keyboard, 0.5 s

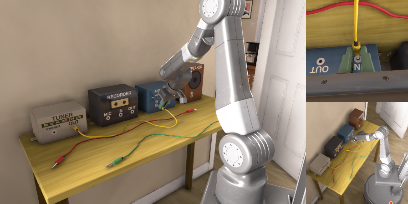R 50 396 1076, -35 83 43, -78 0 -62, 13. Camera 446, 0 33 94, 100 -1 0

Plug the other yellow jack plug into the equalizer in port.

> a16 r1 w21 x13
